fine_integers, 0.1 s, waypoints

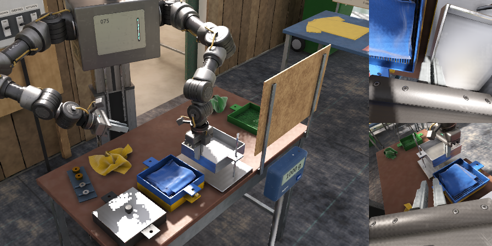R 492 -126 250, 4 88 -47, 100 -4 0, 12. L 594 133 106, 0 0 -100, -34 94 0, 4. Base. Camera 1642 -446 1049, -75 37 -55, 44 90 1
49213,-12587,25039,-15996,-15372,-9582,1164,59447,13339,10646,5379,-30937,58,375,0,0,0

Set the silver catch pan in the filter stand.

49203,-12538,25057,-16005,-15438,-9560,1164,59397,13315,8630,5408,-30956,-257,0,14,0,1
